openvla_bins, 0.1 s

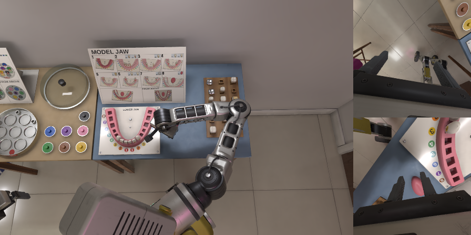R -51 69 1156, 1 32 95, -85 -49 17, 38. L -580 315 902, 1 32 95, 79 -58 19, 110. Base. Camera 1207, -1 -32 -95

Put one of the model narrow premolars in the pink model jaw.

150 126 128 128 125 119 88 128 128 128 128 128 128 255 128 128 128
